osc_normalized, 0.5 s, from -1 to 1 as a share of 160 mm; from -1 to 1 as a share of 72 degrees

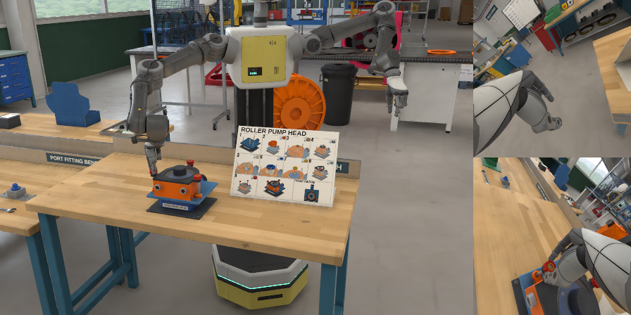R 540 -545 1013, 0 0 -100, -98 -18 0, 16, tips 15 28 135, 18 71 135, 7 49 67, -11 47 60. L 485 476 1160, 0 0 -100, -100 0 0, 24, tips 14 -23 134, 16 -79 135, 7 -47 80, -11 -44 72. Base. Camera 2111 -485 1638, -92 16 -35, 18 98 -2

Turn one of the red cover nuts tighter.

[0.006, 0.003, -0.002, -0.001, 0.000, -0.010, 0.45, -0.011, -0.060, -0.005, -0.015, 0.066, -0.001, 0.000, -0.011, 0.061, 0.000, -0.018, 0.052, 0.004, 0.003, -0.003, 0.000, 0.000, 0.000, 0.53, 0.000, 0.000, 0.000, 0.000, 0.000, 0.000, 0.000, 0.000, 0.000, 0.000, 0.000, 0.000, 0.000, 0.000, 0.000]
